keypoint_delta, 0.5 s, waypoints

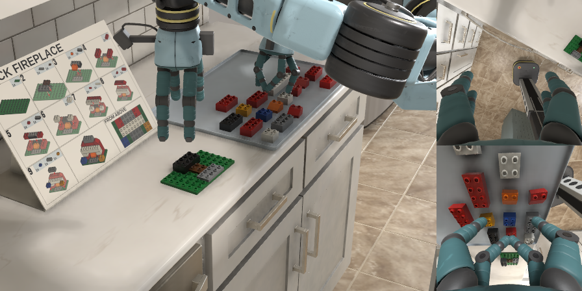R 124 727 1634, -17 95 -26, 85 0 -53, 70, tips 18 -43 131, 19 43 131, -19 5 132, -19 -5 132. L -59 452 925, 0 100 0, 8 0 100, 112, tips 19 66 131, 19 -66 131, -19 -66 131, -19 66 131. Base. Camera 1726, -1 48 88, 100 1 0

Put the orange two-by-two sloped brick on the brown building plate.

R509529511503500501492499501t500500500i500501500m500460469r500539469 L499500500 B500500500
